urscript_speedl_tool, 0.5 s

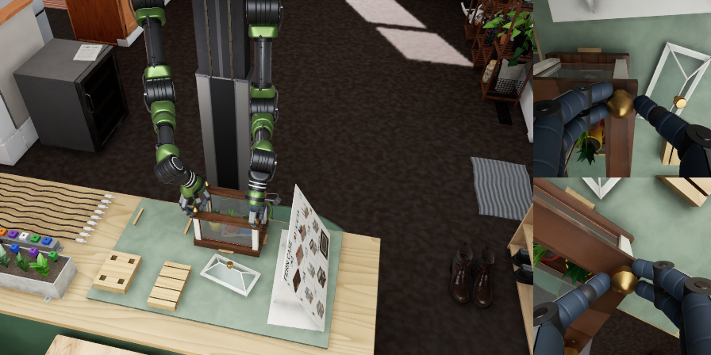R -242 1272 1163, -1 100 0, -90 -1 -43, 20, tips 0 -19 145, 12 18 146, -12 19 146. L -23 1271 1112, 0 100 0, -29 0 -96, 21, tips 0 20 146, 12 -17 147, -12 -19 147. Base. Camera 2301, 1 69 72, 100 -1 0

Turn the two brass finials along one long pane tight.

speedl(in_tool([0.000, 0.001, 0.001, -0.01, 0.00, 0.91]), a=5) # right
rq_move(251) # right
set_thumb([0.000, 0.015, -0.006]) # right
set_index([0.000, -0.014, -0.004]) # right
set_middle([0.000, -0.015, -0.003]) # right
speedl(in_tool([-0.001, 0.000, 0.001, 0.02, 0.00, 0.90]), a=5) # left
rq_move(252) # left
set_thumb([0.000, -0.014, -0.008]) # left
set_index([0.000, 0.013, -0.005]) # left
set_middle([0.000, 0.016, -0.006]) # left
set_base([0.000, 0.000, 0.000])
